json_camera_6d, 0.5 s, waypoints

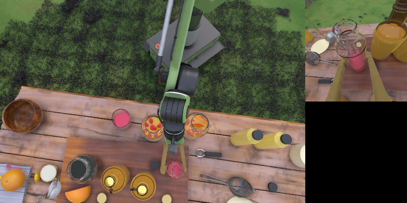R 77 249 770, 4 87 49, -100 7 -4, 60. Camera 959, 0 -26 -97
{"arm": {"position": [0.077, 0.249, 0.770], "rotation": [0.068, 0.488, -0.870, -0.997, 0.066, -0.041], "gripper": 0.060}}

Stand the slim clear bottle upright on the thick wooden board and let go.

{"arm": {"position": [0.076, 0.250, 0.778], "rotation": [0.069, 0.490, -0.869, -0.997, 0.066, -0.042], "gripper": 0.041}}
